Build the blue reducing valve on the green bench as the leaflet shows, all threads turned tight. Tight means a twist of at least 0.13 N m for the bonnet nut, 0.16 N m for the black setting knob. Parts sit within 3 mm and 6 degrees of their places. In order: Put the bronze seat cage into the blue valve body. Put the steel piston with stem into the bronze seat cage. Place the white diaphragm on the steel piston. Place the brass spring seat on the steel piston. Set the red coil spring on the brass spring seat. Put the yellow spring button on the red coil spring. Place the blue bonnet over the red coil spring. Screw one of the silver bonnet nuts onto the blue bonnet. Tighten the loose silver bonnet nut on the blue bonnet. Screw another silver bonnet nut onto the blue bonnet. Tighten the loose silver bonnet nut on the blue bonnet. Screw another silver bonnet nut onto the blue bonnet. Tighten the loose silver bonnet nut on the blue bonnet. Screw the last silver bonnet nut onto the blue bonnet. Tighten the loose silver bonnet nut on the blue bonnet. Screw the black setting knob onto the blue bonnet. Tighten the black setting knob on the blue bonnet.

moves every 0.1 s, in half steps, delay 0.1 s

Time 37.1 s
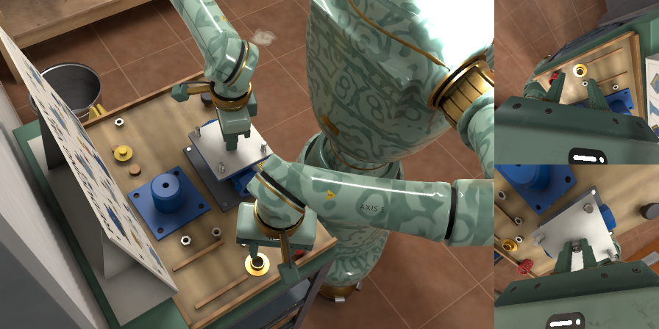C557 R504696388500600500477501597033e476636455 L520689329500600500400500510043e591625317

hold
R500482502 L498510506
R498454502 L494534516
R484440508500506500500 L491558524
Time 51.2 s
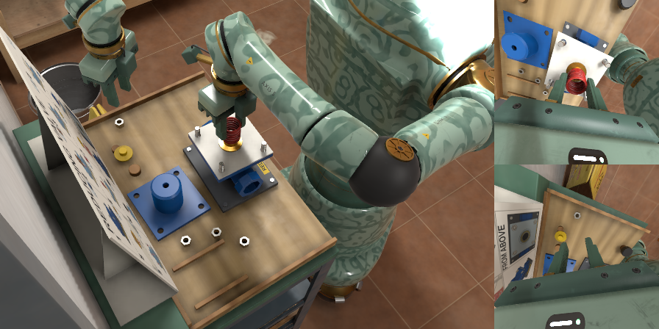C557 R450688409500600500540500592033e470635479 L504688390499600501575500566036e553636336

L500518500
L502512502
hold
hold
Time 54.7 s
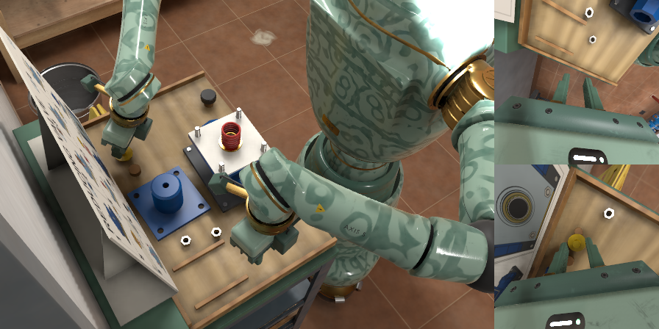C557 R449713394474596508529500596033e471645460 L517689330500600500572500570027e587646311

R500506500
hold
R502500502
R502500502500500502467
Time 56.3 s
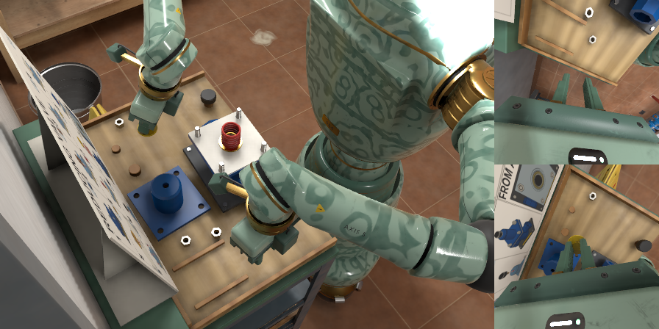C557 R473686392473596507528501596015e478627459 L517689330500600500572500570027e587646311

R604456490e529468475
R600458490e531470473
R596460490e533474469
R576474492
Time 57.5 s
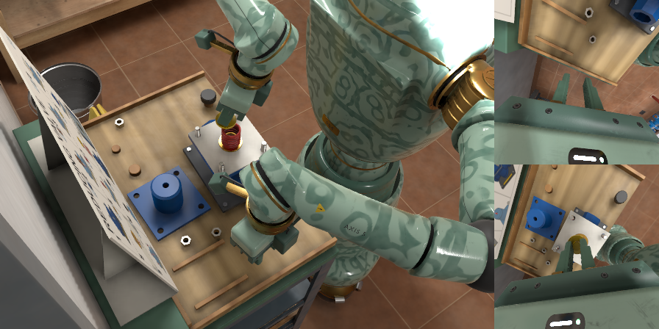C557 R503678389474596507528500596015e486621449 L517689330500600500572500570027e587646311

R506510500
R502508502
R500508502
R500512500
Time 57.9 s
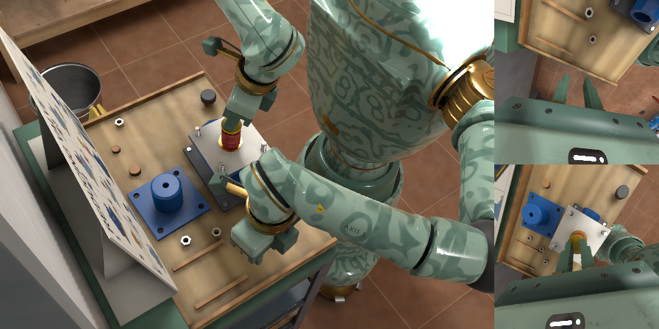C557 R504681389474596507528500596015e486622449 L517689330500600500572500570027e587646311

R502514500
hold
hold
hold
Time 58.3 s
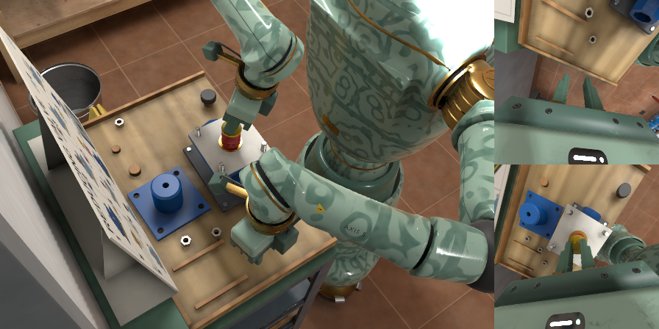C557 R504683388474596507528500596015e486623448 L517689330500600500572500570027e587646311

R498500502
hold
hold
R500500500500500500514
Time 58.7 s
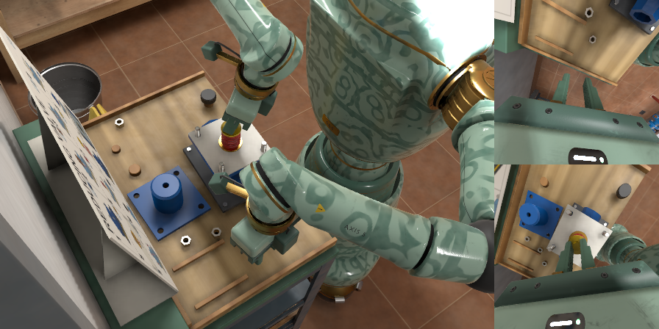C557 R504683389474596507528500596015e485623449 L517689330500600500572500570027e587646311

hold
hold
hold
R500494500
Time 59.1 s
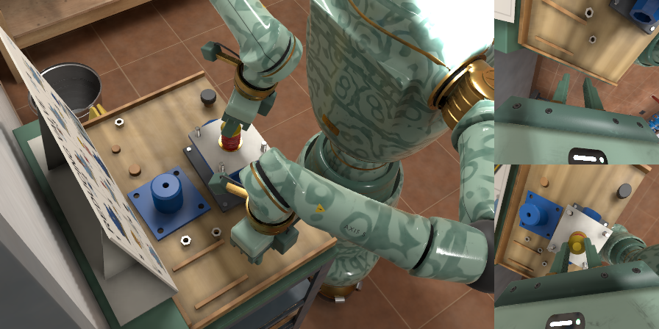C557 R504683388474596507528500596029e485623448 L517689330500600500572500570027e587646311

R498472498
R492454496498500498500
R476464483498500492500
R457488471496500488500
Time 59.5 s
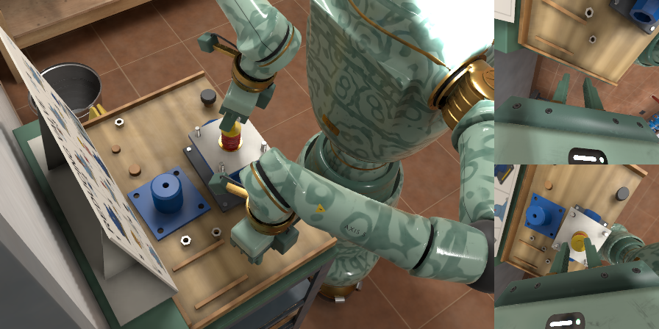C557 R500676386478597506528500596029e487620450 L518689330500600499572500570027e587646311

R441518461496500484500
R431538454494500482540
R429546452494500484540
R431548452494500484540
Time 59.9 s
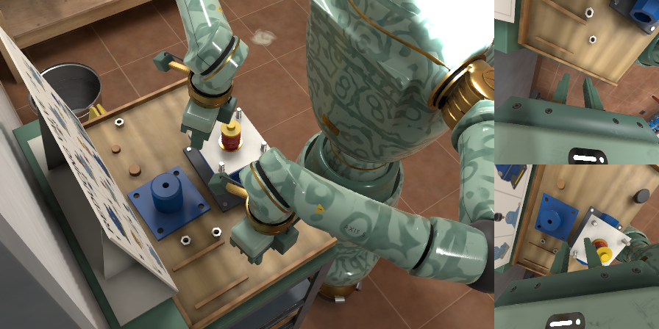C557 R487683377489599503528500596029e483629447 L517689330500600499572500570027e587646311

R437546457494500484540
R445542463494500488540
R465538475496500492540
R484532488498500496540
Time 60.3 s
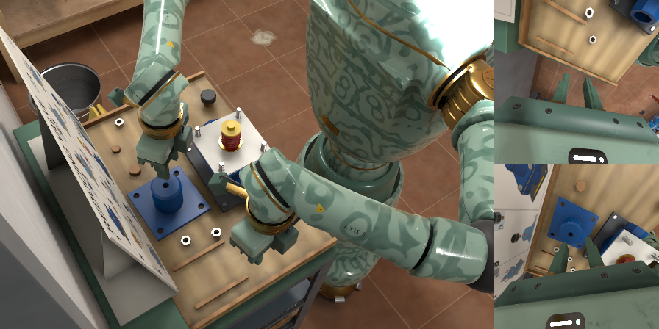C557 R475692369500600500528500596064e483638441 L517689330500600499572500570027e587646311

R496520494498500500514
hold
hold
hold
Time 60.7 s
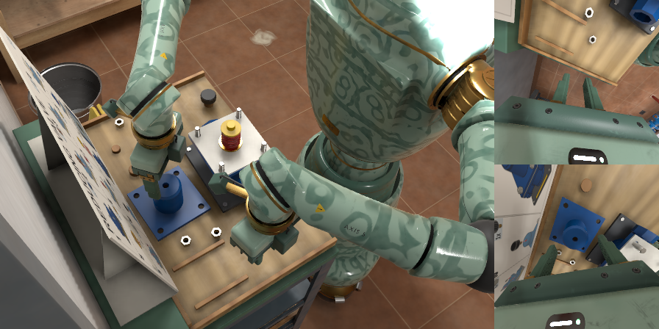C557 R474695368500600500528500596078e483640440 L517689330500600500572500570027e587646311

hold
R500498502
hold
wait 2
R502518496
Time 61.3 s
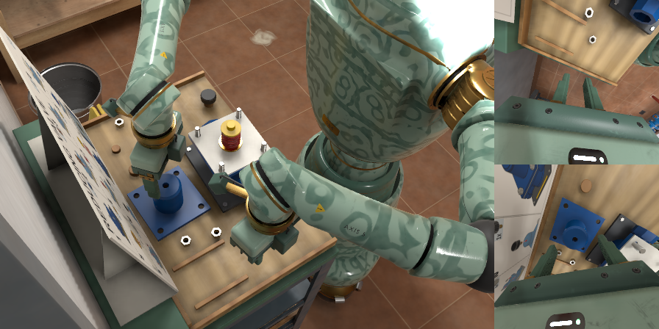C557 R474695368500600500528500596078e483640440 L517689330500600500572500570027e587646311

R502538494
R502544496
R502540498
R502534500
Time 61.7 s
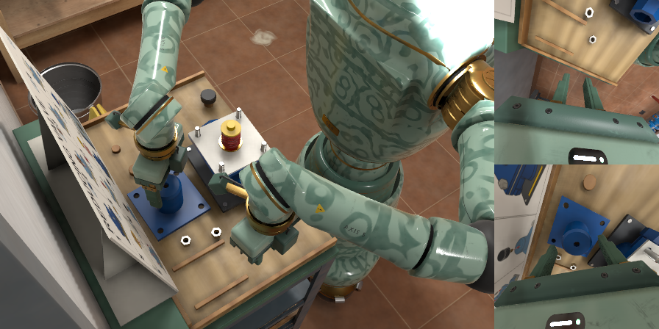C557 R475705367500600500528500596078e483645439 L517689330500600500572500570027e587646311

R500528502
R500518502
R500508502
R502502500
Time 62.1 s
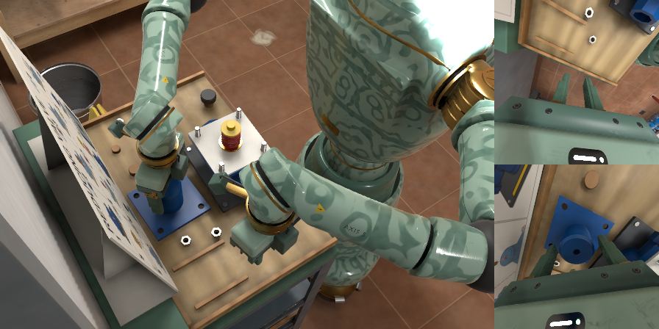C557 R474708367500600500528500596078e482648439 L517689330500600500572500570027e587646311

hold
hold
R500498502500500500460
R500498502500500500460
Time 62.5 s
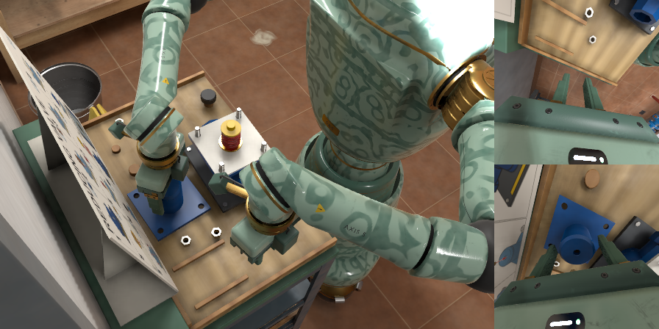C557 R475708367500600500528500596057e482648439 L517689330500600500572500570027e587646311

R502498502498500500460
R502498500498500500490
R502492500500500500490
R502466500500500500490
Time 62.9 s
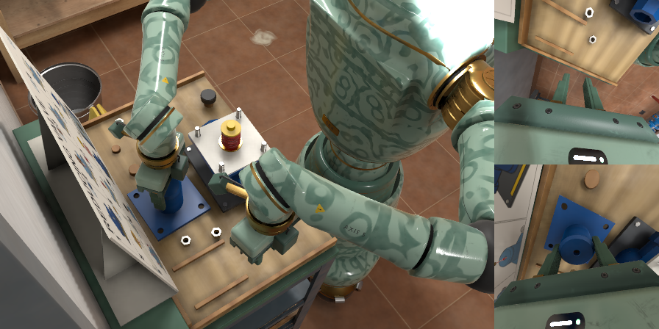C557 R475708367500600500528500596058e482648439 L517689330500600500572500570027e587646311

R500430500
R500400500
R504382502
R510382508
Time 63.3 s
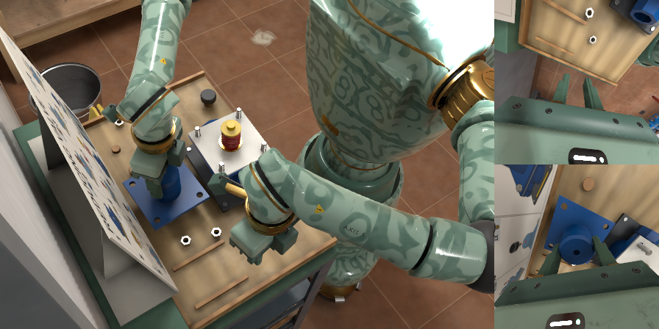C557 R475690367501600500528500596058e485638439 L517689330500600500572500570027e587646311

R518390516498502500500
R533404531498504500500e499452530
R551418547500506500500e489458548
R563440559500506500500e483460560
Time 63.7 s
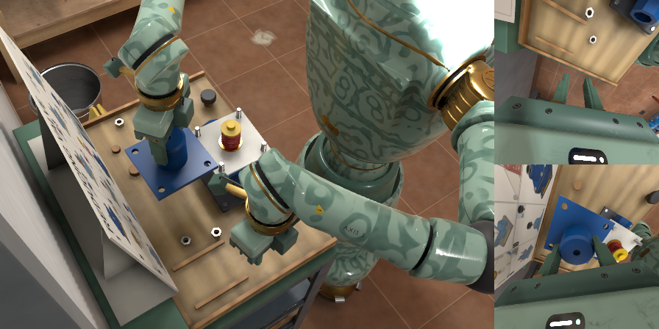C557 R482671374500600500531500595058e485627446 L517689330500600500572500570027e587646311

R570458566500506500500e481468564
R570470566500506500500e483478556
R563478559500506500500e487484546
R545496543e489494530
